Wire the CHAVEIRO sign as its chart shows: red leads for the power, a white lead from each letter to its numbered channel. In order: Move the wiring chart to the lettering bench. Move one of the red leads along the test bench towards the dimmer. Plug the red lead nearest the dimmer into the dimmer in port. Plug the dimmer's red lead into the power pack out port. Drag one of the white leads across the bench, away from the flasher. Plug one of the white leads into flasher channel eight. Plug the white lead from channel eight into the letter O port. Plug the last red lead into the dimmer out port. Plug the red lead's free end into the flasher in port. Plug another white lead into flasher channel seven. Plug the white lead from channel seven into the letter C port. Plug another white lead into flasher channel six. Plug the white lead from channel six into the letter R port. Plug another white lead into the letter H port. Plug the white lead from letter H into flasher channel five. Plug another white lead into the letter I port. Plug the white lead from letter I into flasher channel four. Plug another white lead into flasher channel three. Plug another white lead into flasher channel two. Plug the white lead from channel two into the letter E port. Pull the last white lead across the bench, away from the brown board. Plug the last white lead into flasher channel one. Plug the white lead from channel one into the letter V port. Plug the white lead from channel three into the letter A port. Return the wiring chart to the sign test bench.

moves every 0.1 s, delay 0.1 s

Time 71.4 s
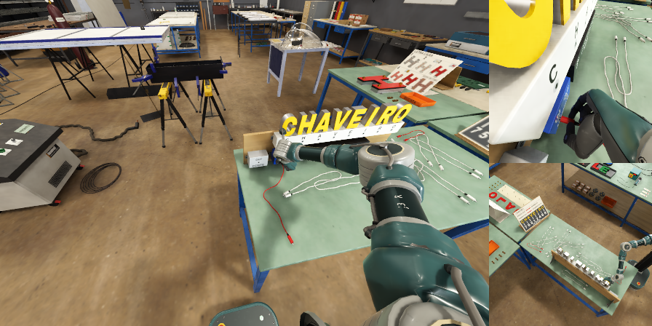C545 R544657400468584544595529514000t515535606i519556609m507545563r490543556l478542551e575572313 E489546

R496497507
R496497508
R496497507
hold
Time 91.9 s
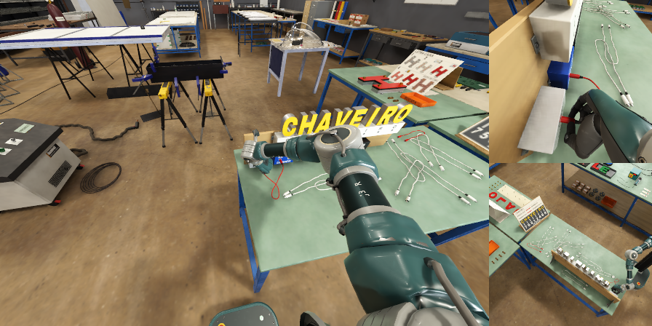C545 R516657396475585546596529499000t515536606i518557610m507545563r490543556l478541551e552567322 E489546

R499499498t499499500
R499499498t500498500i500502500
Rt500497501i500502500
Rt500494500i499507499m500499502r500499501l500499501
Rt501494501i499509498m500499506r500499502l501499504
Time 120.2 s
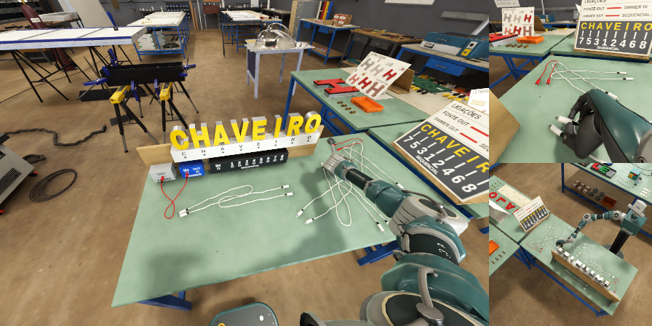C545 R609660397493581558599500511001t517534607i519556609m507544565r490542557l478541552e594592287 E489546

R476482488500499504500
R466484484499499506500l501500501
R458492483499498507500t501505497i501494496
R453498483499498507500t501506497i501493496m500501499r500501499l500500499e503499497
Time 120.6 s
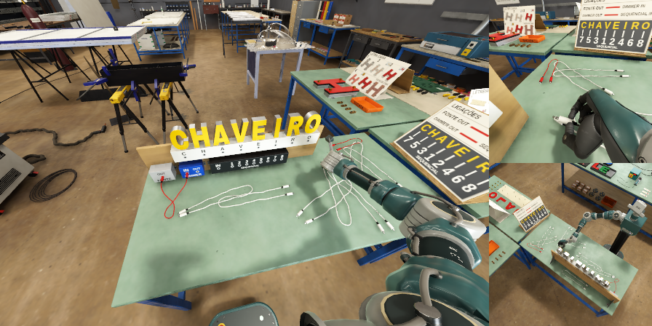C545 R600654393488581558599506512001t517534607i519556609m507544565r490542557l478541552e598590284 E489546

R451501484498498507500t501507497i501492495e500501500
R451502485498498507500t501508496i502491495e496505502
R450504486499498506500t501509496i502491494m500500499e493508504
R450506489499498506500t501508496i502492495r500500499
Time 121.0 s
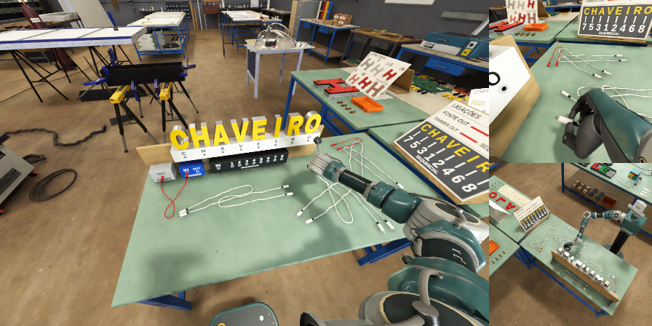C545 R579654387479580556598516514001t517534607i518556609m507545564r490543557l478541551e598590283 E489546

R451506494499498507500t501505498i501494497
R454506500499499507500t501504498i501495497
R458506506498499506500m500500501r500500501l501500501
R467504515499499504500m500500502
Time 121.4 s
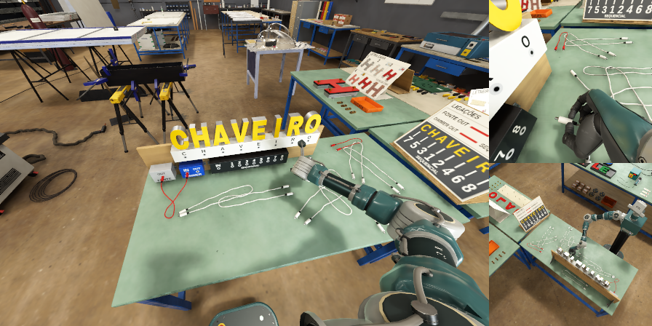C545 R558657385470578555595525516001t517534606i519556609m507545563r490543556l478541551e593596287 E489546

R477502520500499502500e479505518
R488501513
Rt501505498i501494497l500500501
hold
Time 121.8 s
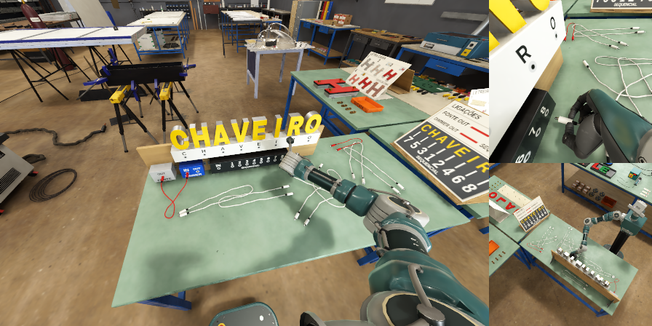C546 R548659392466577554594529517001t517534606i519556609m507545565r490543557l479541552e585599293 E489546

hold
hold
R500498502497502500500m500499500r500499501
R500497505494504499500
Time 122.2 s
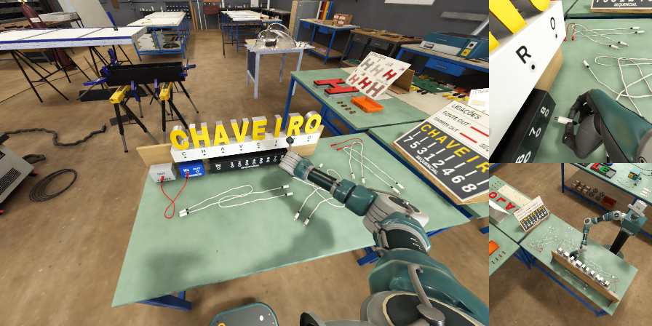C545 R548659392466577554594529517001t517534607i519555609m507545565r490543557l478541552e585599293 E489546

R500497508494504498500
R499498508495503499500
R499498504497502499500
hold
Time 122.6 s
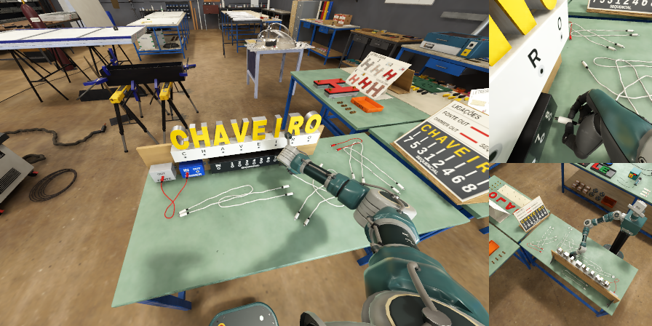C545 R549658395470582549595529510001t517534607i519555609m507544565r490542558l478541553e580598298 E489546

hold
R499499499500500500500
hold
hold
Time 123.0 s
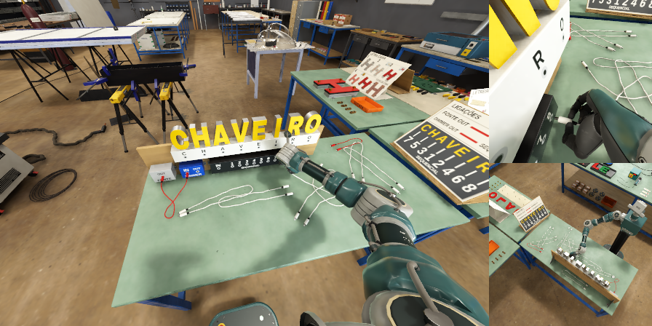C545 R549658396471583548595529508001t517534607i519555609m507544565r490542558l478541553e579598298 E489546

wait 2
R498499499
R498500502
R498500504
R498499504
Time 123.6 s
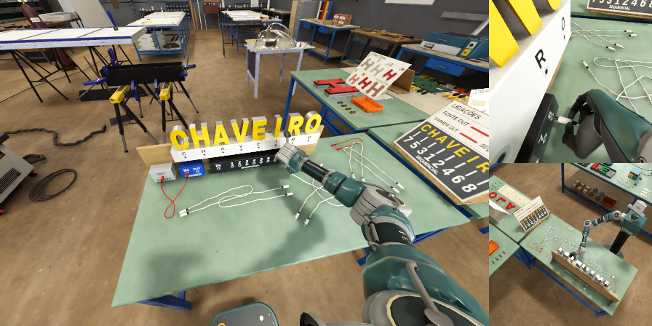C545 R548658396471583548595529509001t517534607i519555609m507544565r490542558l478541553e579598299 E489546

R498498503
R498498502
hold
Rt501506498i500493496r499501499l500500499
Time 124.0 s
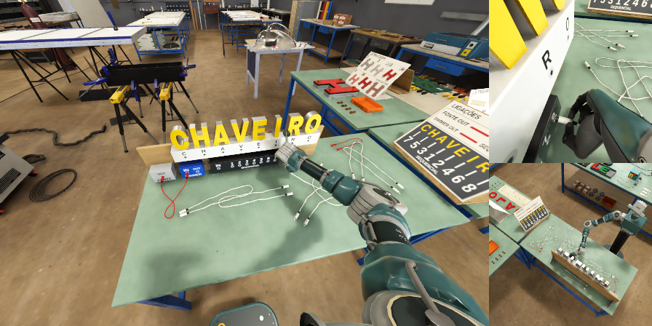C545 R548658398471583548595529508001t517534607i519555609m507544565r490542558l478541553e577598300 E489546

Rt501507497i501493495m500501499
R499499500t502509496i502490494
Rt503516491i504485489
R499499500500501500500t504523486i504479484
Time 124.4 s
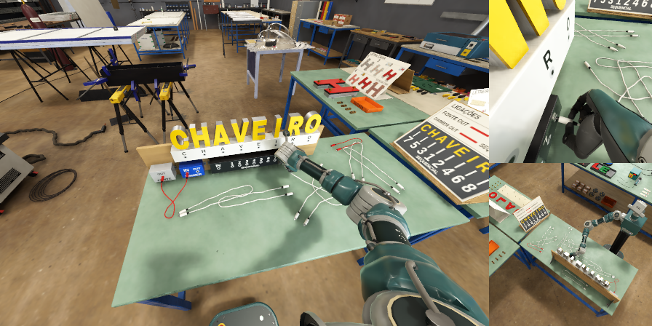C545 R548658398471583548595529508001t517534607i520555609m507545564r489543557l478541552e577598300 E489546

R497498502t504523485i503478483r500500499
R498498503t504521487i504480485m500500499
R499498504t504523485i505478482l500501499
R498498505
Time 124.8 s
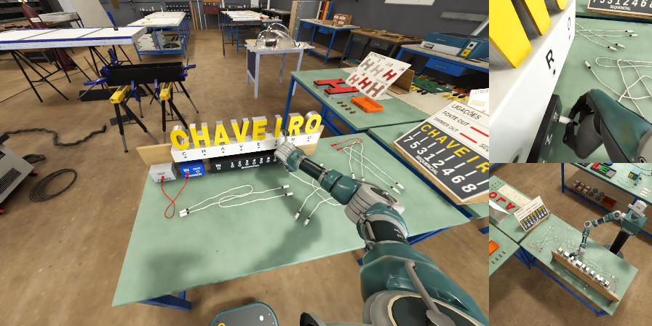C545 R548658399471583548595529508001t516535607i518556609m507545564r490543557l478541552e576599301 E489546

hold
Rt505522486
hold
R498498503
hold
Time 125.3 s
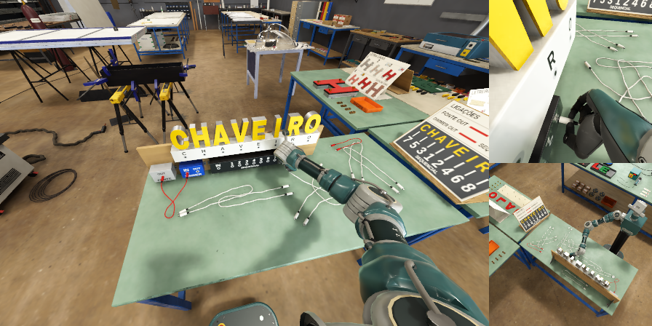C545 R548658400471583548595529507001t516535606i519556610m507545563r490543556l478542551e576599302 E489546

R497498505
R497498506
R497498507
R497498507
R497498508
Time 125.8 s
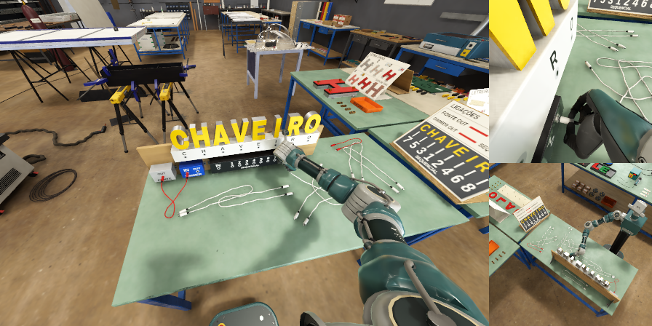C545 R547658401471583548595529507000t515535606i519556610m507545563r490543556l478542551e575599303 E489546

R497498506
R497497506
hold
R497498506
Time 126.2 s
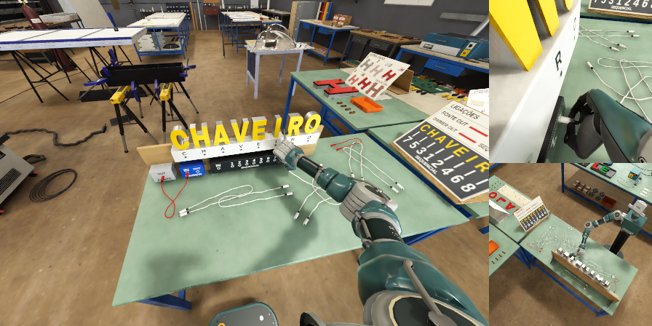C545 R547658402471583548596529507000t515536606i519556610m507545563r490543556l478542551e573599304 E489546

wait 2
R498498503501500501500
R499498501
R499498499
R499499497t504517491i504482488
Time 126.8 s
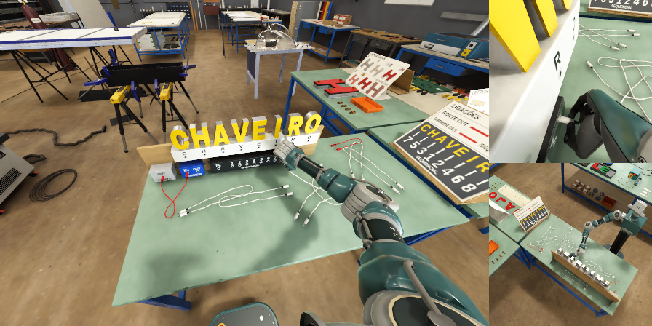C545 R547658401471583548595529507000t515536606i519556610m507545563r490543556l478542551e574599302 E489546

R499499496t501506497i501493496
Rt500499500i500501500
R499499497
Rt499498500i500502500
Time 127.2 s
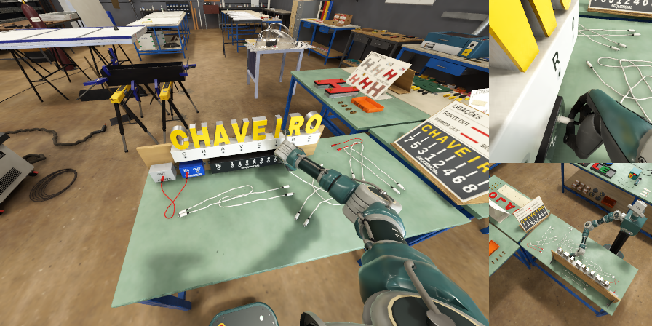C545 R547658400471582549595530507001t516535606i518556610m507545563r490543556l478542551e575599301 E489546

Rt500497500i500503500
Rt500494500i499507499m500499502r500499501l500499501
Rt501493501i499510498m500499505r500498504l501498504
Rt501496500i499506498m500498507r500499504l501499503
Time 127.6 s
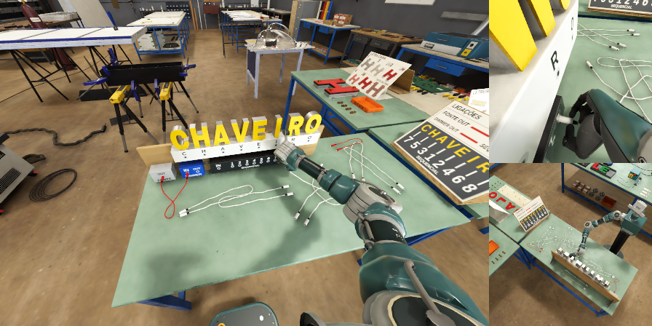C545 R547658400471582548595530508008t515530606i518562609m507544564r490542557l478542551e576599301 E489546

Rt502500500i500502499m500499507r501497504l501498505
Ri500499500m500500506r500499505l500500503
Rl500500503
R500498498r500501503l500500502
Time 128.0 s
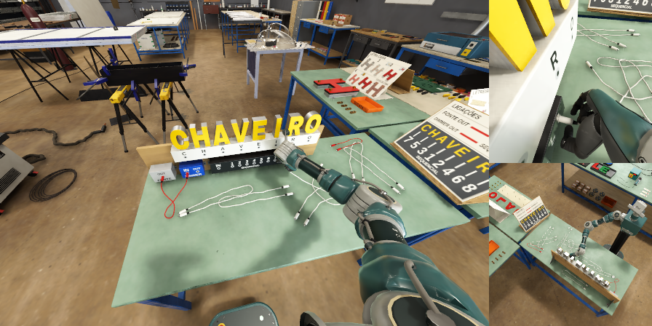C545 R547658400471582548595530508011t517529606i518566608m507543572r490539563l478540557e576599301 E489546

Rm499500501r500500502
R500497496r500500502
R502488489l501500501
R504478480m500500501
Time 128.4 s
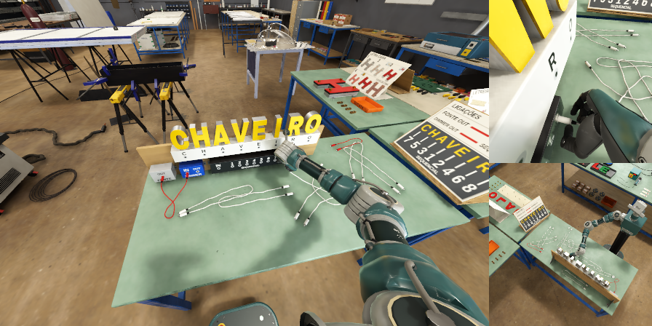C545 R548657398471582548595530508010t517529606i518565608m506543574r490540566l478540558e576599300 E489546

R505473473e525488488
R504473469l500499501e526487487
R502473467e525487485
R501474465
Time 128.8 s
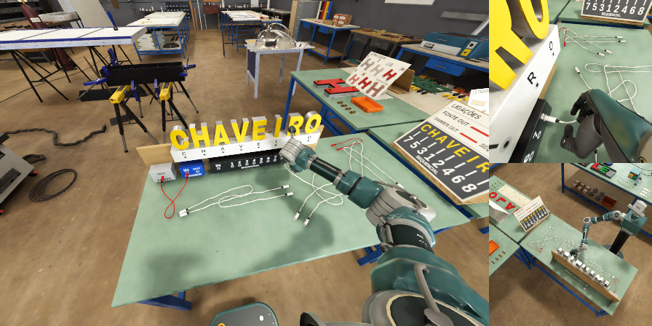C545 R550646387471582549595529507010t517529606i518565608m506543574r490540566l479539559e586594295 E489546

R501475463
R502478462
R503481463
R503484466
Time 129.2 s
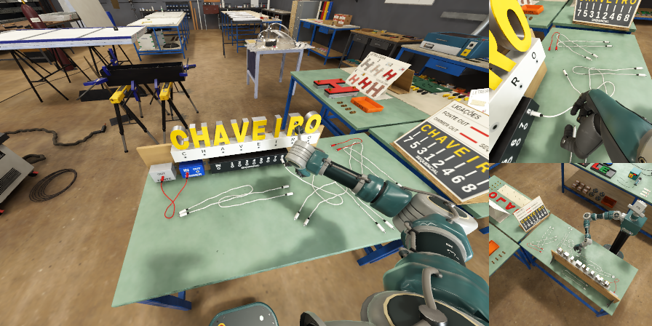C545 R550636372471582549595529507010t517529606i518565608m506543574r490540566l478539560e596589287 E489546

R502491479
R500497492
hold
hold
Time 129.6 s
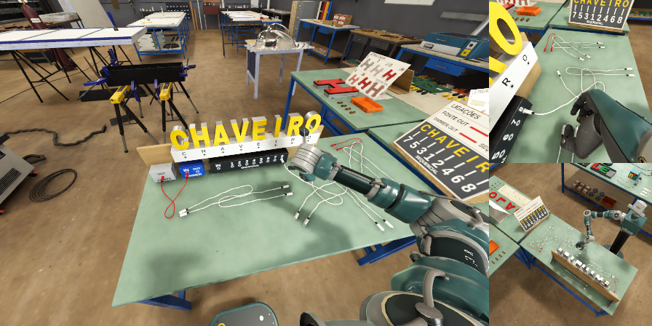C545 R551633365471582549595530507010t517529606i518565608m506543574r490540566l478539560e600586283 E489546

hold
hold
R499499499500500499500 B500497500
B499489500
B499478500
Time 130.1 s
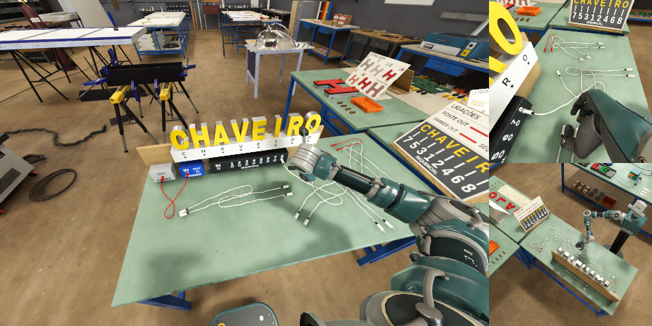C545 R551633365471582549595529507010t517529606i518565608m506543574r490540566l478539560e600586283 E489546

B498469501
B498463501
B498461501
B498464500
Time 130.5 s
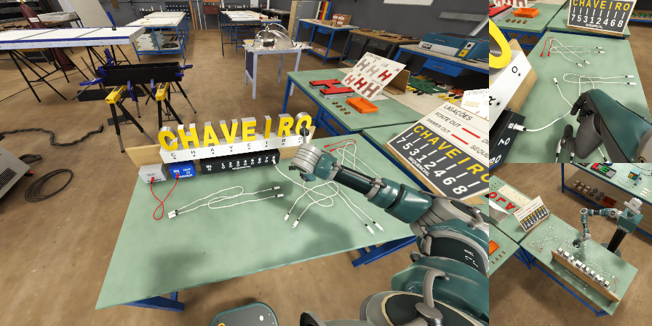C545 R552633365471583549595529507010t517529606i518565608m506543574r490540566l478539560e598586282 E489546

B498472500
B499482501
hold
hold
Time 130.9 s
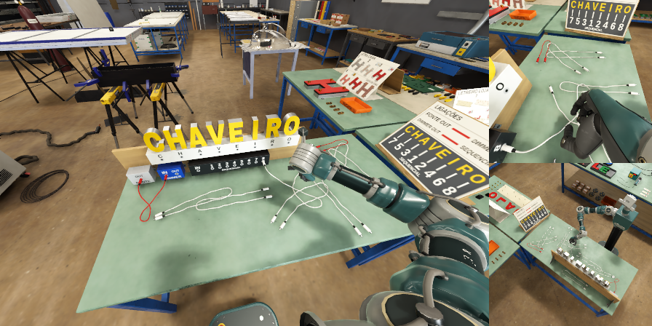C545 R550633365471582549595529507010t517529606i518565608m506543574r490540566l478539560e598586283 E489546

hold
hold
hold
hold
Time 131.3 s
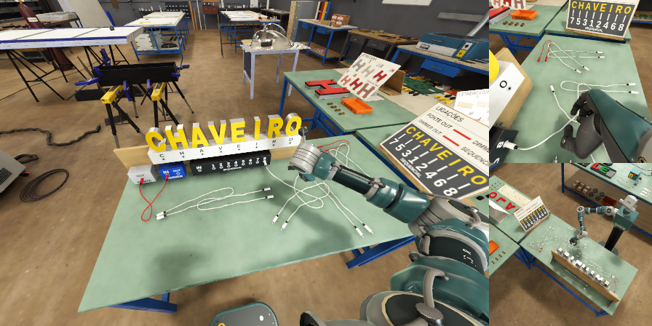C545 R551633365471583549595529507010t517529606i518565608m506543574r490540566l478539560e600586283 E489546

hold
hold
hold
R504499503501505497500
R510500508502510494500
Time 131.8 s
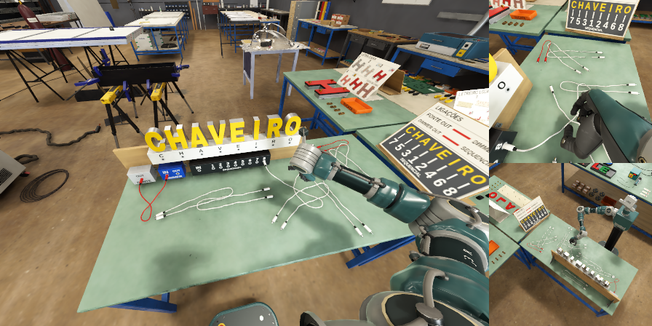C545 R551633365471583549595529507010t517529606i518565608m506543574r490540566l478539560e600586283 E489546

R515506513503513493500
R518513517503514492500
R521520520502515491500
R522524521502515490500
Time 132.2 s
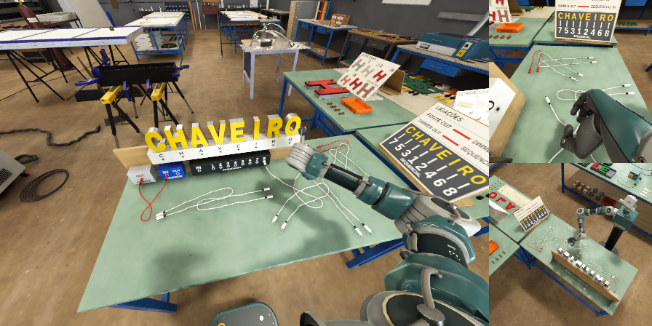C545 R558636371488583555598519491010t517529606i518565608m506543574r490540566l478539560e595590287 E489546

R522529522502515490500
R521533524501514491500e472514518
R519534523501512493500
R517533521501509494500
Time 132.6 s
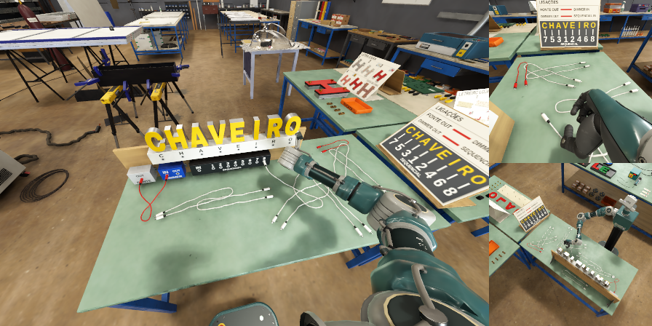C545 R569648381512582555595506470010t517529606i518565608m506543574r490540566l478539560e585597294 E489546

R512532517500506496500
R508527514500503498500
R504515508501501499500
hold
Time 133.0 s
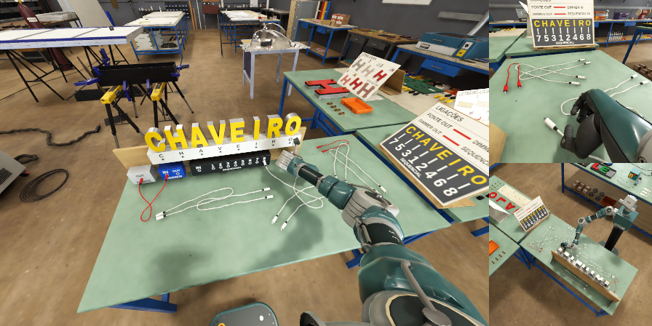C545 R575662388523581554592500461010t517529606i518565608m506543574r490540566l478539560e574602300 E489546

hold
hold
R501500506
R503501513500501500500
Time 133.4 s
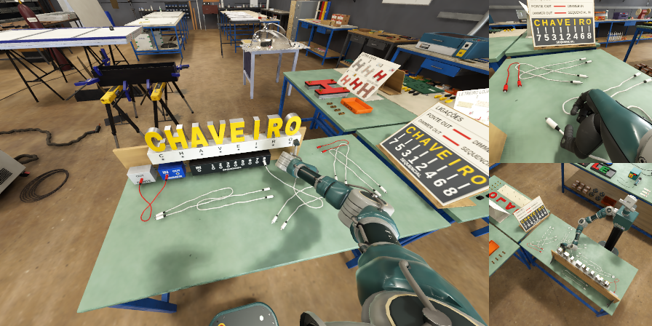C545 R576663389523581554592500461010t517529606i518565608m506543574r490540566l478539560e573602300 E489546

R504502516500502500500
R503504515500502500500
R502508510500502500500
R501511505500502500500
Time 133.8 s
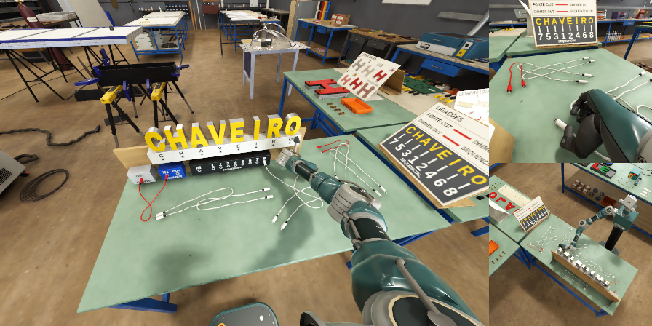C545 R578665396524581553591500459010t517529606i518565608m506543574r490540566l478539560e566602305 E489546

R501511502
R500509500501501500500
R499506498
hold
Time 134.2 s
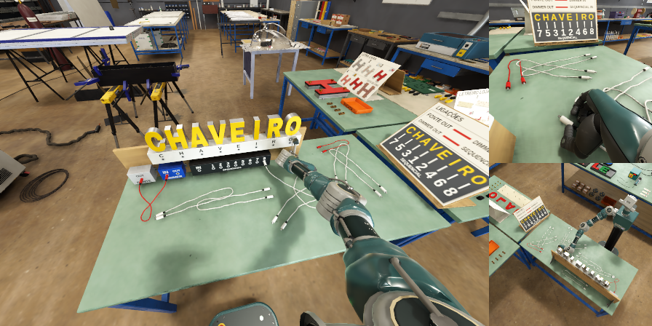C545 R579670398525581553590500457010t517529606i518565608m506543574r490540566l478539560e560603307 E489546

hold
Ri500499500
Rt500505500i500495500
hold
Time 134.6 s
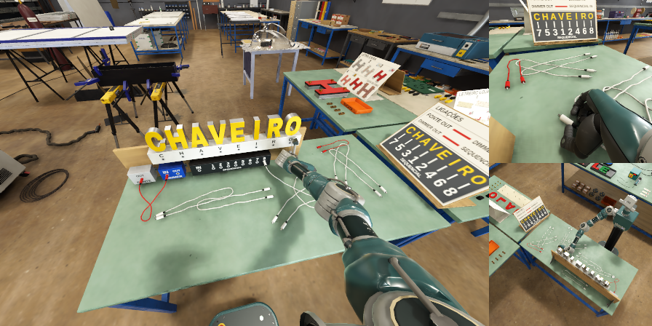C545 R579670398525581553590500457010t517529606i518565608m506543574r490540566l479539560e559603307 E489546

Ri501495500
Ri501495499
Ri501495500
Rt500497500i500495500
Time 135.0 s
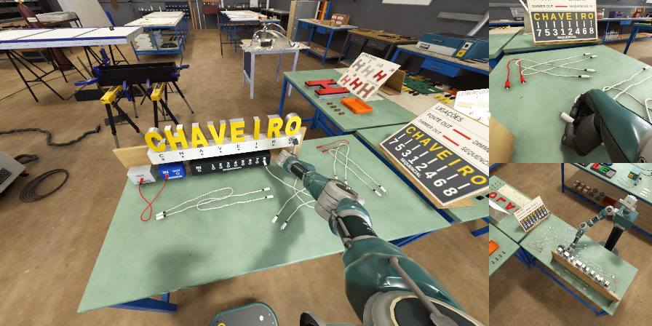C545 R579670398525581553590500457003t518534606i518560608m506543574r490540566l479539560e559603307 E489546

Rt500499499i500499499m500500499r500500499
R499501498t501503498i501497497m500500497r500500497l500501498
Rt501507497i501495496l501500497
Rm500500497r500500497l501501497
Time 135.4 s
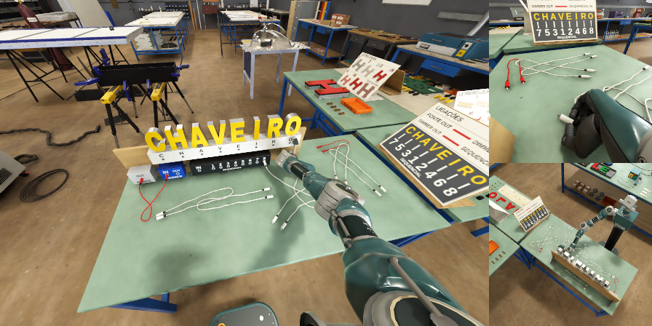C545 R579670398525581553590500457002t518533606i519557607m506543573r490540565l479539559e559603307 E489546

R499501499t500507497i501493497m500500497r500500497l501501497
Rm500500497r500500497
R499499498m500500497r500500497l500500498
R499495498m500500497r500500497l500500498
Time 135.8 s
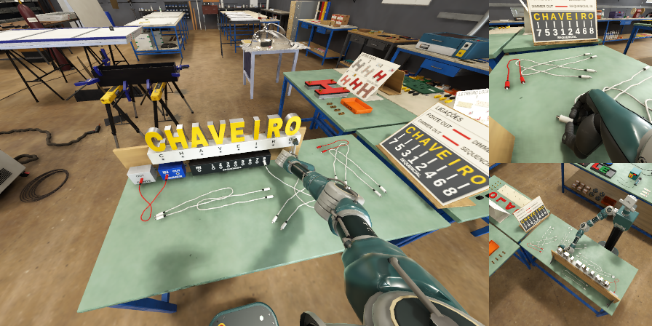C545 R579670398525581553590500457001t518534606i519557607m506543569r490540562l479540555e559603308 E489546

R499490498
R499484498t501504498i501495497m500500497r500501497l500501498
R499479498t500502499i500497498m500500497l500501498e511491501
R499474499m500501498
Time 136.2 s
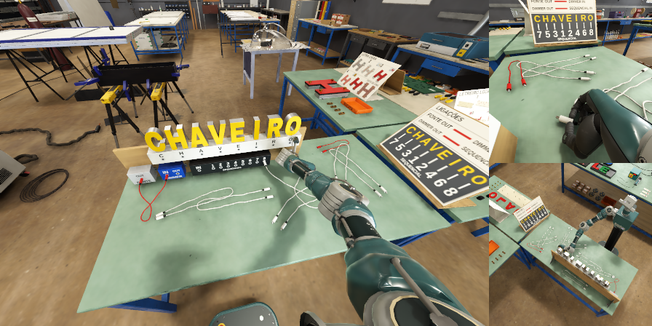C546 R578667398525581553590500457001t518535606i519557608m506543566r490540559l479540553e562602306 E489546

R500478499r500502500
Rl500500501
R499497499
hold
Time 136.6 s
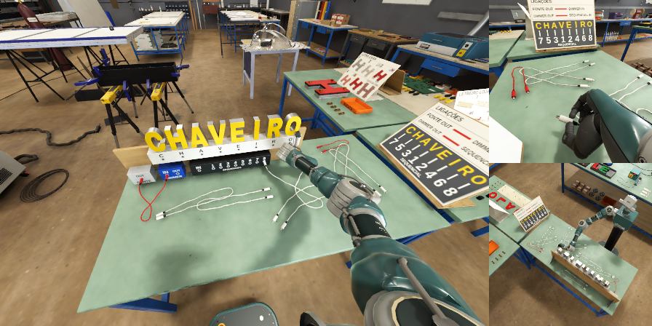C545 R579659398525581553590500457001t518534606i519557607m506544564r490542558l478541552e566599306 E489546

hold
hold
R500486488500499500500
R501473478500497501500
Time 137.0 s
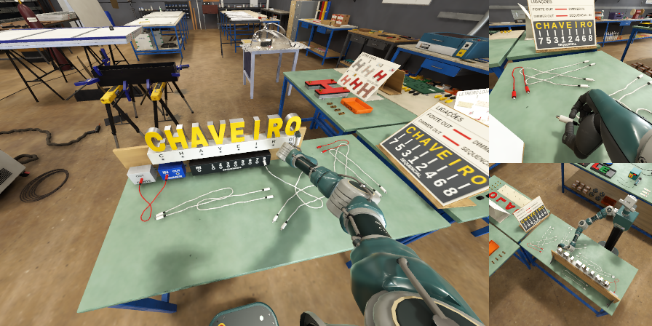C546 R578659397525581553590500457001t518534606i519557607m506544564r490542558l478541553e566599306 E489546

R500466471501494502500m500500501
R496465469502491504500t500503498i501495498l500500499
R491464469502488505500t500504498m500500499r499501499e543483474
R488465470502486506500t500505498i501494497r499501498e539480475
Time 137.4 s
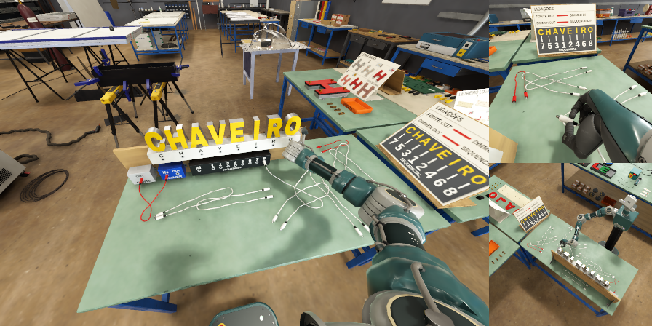C545 R577644386516580557594505466001t518534606i519557608m506544565r490542558l478541552e583596297 E489546

R485471473501485507500t500506497i501493496m500501498e533481476
R483475478501484507500l500501499
R481479485500484508500t501507497
R480483492500485508500t501508497i502492496
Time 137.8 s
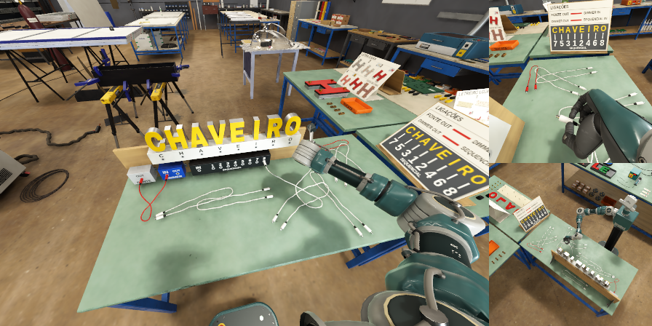C545 R570633376495580560598515488001t517534606i519556608m506545563r489543556l478542551e597588287 E489546

R479489502500485507500t500507497
R478494512500485507500t500506497i501493497
R479499524500487506500t500505497i500494497
R482504531499490505500t500504498i500495498
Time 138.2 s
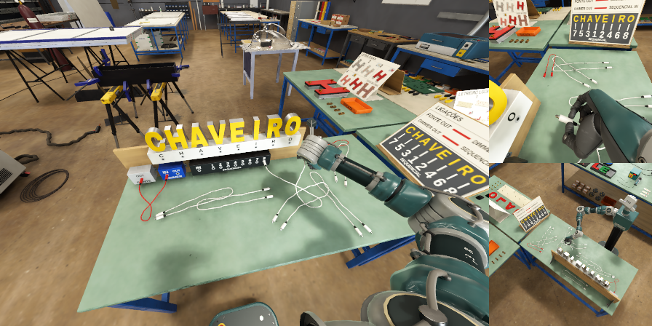C545 R560629380474578557596526509001t517534606i519556608m506545563r489543556l478542551e600585284 E489546

R486507532499494503500t501505498i501494497
R491507527t501506497i501494496e483505517
R495503515501500500500t501507497i501493496
R499500504t501508496i502492495
